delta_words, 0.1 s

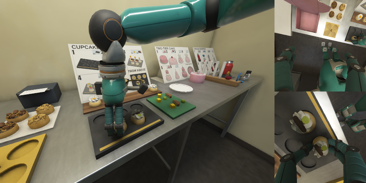R -57 203 214, 0 100 0, 6 0 -100, 36, tips 0 -27 145, 12 27 146, -12 27 146. L -341 -177 -17, 1 100 0, 77 -1 63, 126, tips 0 75 145, 12 -74 147, -12 -74 147. Base. Head -39 24. Camera 235, 0 41 91, 100 0 0

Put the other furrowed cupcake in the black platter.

R up 1 close 15t500502500i500498500m500498500 L right 0 B500500500
